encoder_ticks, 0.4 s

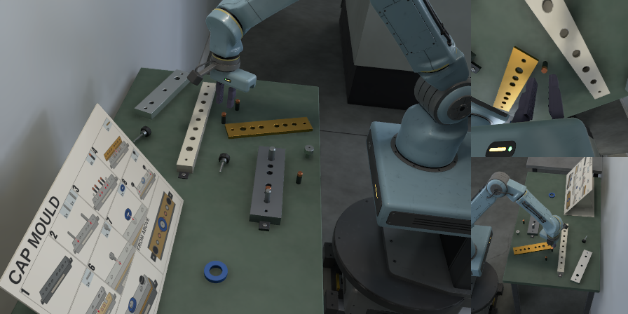R joints -20 35 -26 100 11 57 82, 585 31 68, 4 8 -100, 90 -44 0, 20. Torso joints 295. Camera 470 983 724, 6 -75 -66, -99 -12 5
1822,2450,1749,3183,2178,2693,2976,20,295

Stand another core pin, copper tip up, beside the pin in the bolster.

1829,2470,1760,3190,2196,2671,2968,20,295
